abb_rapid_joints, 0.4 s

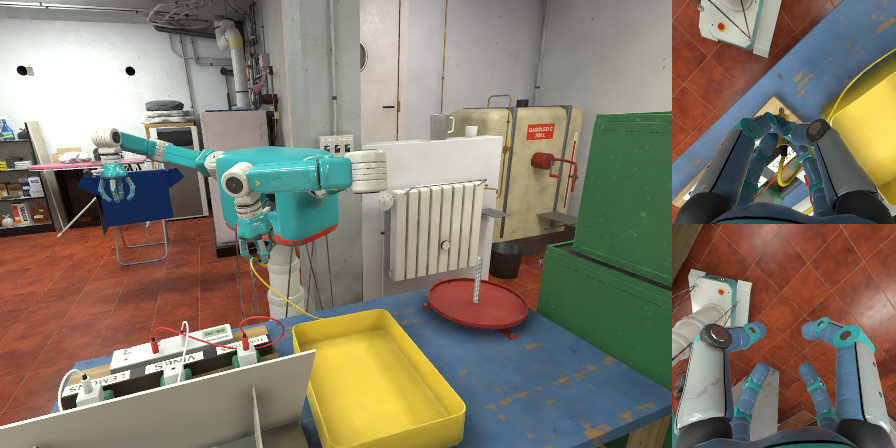R joints 56 93 -33 111 105 -104 158, 377 -435 288, 0 0 -100, -54 -84 0, 48, tips 0 -31 123, 31 0 123, 0 30 123, -30 0 123. L joints 82 81 -70 126 110 -92 35, 329 299 213, -20 1 -98, -87 46 18, 3, tips 0 1 120, 6 0 122, 0 -15 121, -14 0 120. Torso joints 423. Base. Camera 876 996 569, -74 -61 -30, -63 78 -3
T_ROB_R: MoveAbsJ [56.4,93.3,-33.4,110.7,104.9,-103.7,158.4], vmax, fine, tool0;
T_ROB_R: g_MoveTo 47.9;
T_ROB_R: Set_thumb [0.0,-30.8,123.3];
T_ROB_R: Set_index [30.5,0.0,123.1];
T_ROB_R: Set_middle [0.0,30.5,123.2];
T_ROB_R: Set_ring [-30.3,0.0,123.5];
T_ROB_L: MoveAbsJ [81.5,80.9,-70.1,125.5,110.3,-92.0,34.7], vmax, fine, tool0;
T_ROB_L: g_MoveTo 2.9;
T_ROB_L: Set_thumb [0.0,0.9,119.9];
T_ROB_L: Set_index [5.9,0.0,122.3];
T_ROB_L: Set_middle [0.0,-15.5,120.8];
T_ROB_L: Set_ring [-13.8,0.0,120.2];
Set_torso [422.7];
Set_base [0.0,0.0,0.0];

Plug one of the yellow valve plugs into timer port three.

T_ROB_R: g_MoveTo 48.0;
T_ROB_R: Set_thumb [0.0,-30.0,123.1];
T_ROB_R: Set_index [29.8,0.0,123.1];
T_ROB_R: Set_middle [0.0,30.9,123.3];
T_ROB_R: Set_ring [-30.5,0.0,123.5];
T_ROB_L: MoveAbsJ [87.9,63.4,-74.2,121.5,94.7,-88.8,60.1], vmax, fine, tool0;
T_ROB_L: g_MoveTo 0.0;
T_ROB_L: Set_thumb [0.0,-25.6,94.2];
T_ROB_L: Set_index [-33.0,0.0,75.5];
T_ROB_L: Set_middle [0.0,21.7,85.8];
T_ROB_L: Set_ring [21.9,0.0,86.3];
